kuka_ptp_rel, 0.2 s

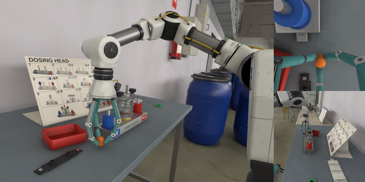R joints 122 0 -118 86 -60 67 101, 478 153 27, 0 0 -100, -88 48 0, 16, tips 0 -12 198, 12 8 199, -14 9 199. Torso joints 256. Base. Camera 113 584 308, 48 -85 -19, -86 -51 9

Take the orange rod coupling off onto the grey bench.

PTP_REL {A1 -0.28, A2 -0.01, A3 -0.17, A4 0.11, A5 -0.29, A6 -0.29, A7 0.15}
GRIP(0.6)
